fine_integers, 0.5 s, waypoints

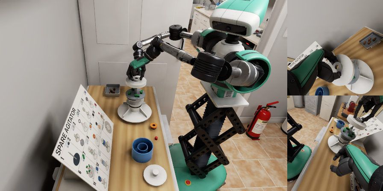R 450 -191 138, -21 4 -98, 17 99 1, 8, tips 15 30 124, 15 63 125, 6 43 74, -10 40 66, -22 39 60. L 509 22 261, 1 2 -100, -100 -1 -1, 30, tips 15 -22 125, 24 -68 125, 6 -67 125, -10 -43 56, -22 -42 51. Base. Camera 571 923 751, -10 -83 -56, -99 8 6
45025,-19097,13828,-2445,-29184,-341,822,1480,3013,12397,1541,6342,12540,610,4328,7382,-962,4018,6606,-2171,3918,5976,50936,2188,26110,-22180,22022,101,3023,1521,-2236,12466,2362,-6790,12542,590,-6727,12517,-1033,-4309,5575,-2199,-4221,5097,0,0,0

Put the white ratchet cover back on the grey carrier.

45024,-19023,13855,-2576,-29196,-306,828,1478,3005,12399,1457,6383,12519,604,4323,7386,-963,3925,6548,-2159,3917,5984,50945,2231,22056,-22140,22035,127,1626,1713,-4046,12060,2188,-5646,12265,581,-6193,12332,-1053,-4340,5545,-2133,-4138,5071,10,29,5
